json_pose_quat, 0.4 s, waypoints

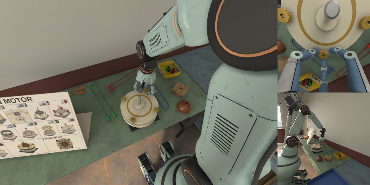R 373 -12 107, 0 0 -100, 95 31 0, 33, tips 0 -24 147, 22 13 146, -21 12 147. Base. Head -25 55. Camera 46 180 623, 52 -24 -82, -42 -91 0
{"arm": {"position": [0.373, -0.012, 0.107], "rotation": [0.002, -0.587, -0.809, -0.001], "gripper": 0.033, "thumb": [0.000, -0.024, 0.147], "index": [0.022, 0.013, 0.146], "middle": [-0.021, 0.012, 0.147]}, "base": [0.000, 0.000, 0.000], "head": [-0.437, 0.959]}

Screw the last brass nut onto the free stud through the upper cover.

{"arm": {"rotation": [0.003, -0.147, -0.989, -0.001]}, "head": [-0.439, 0.958]}
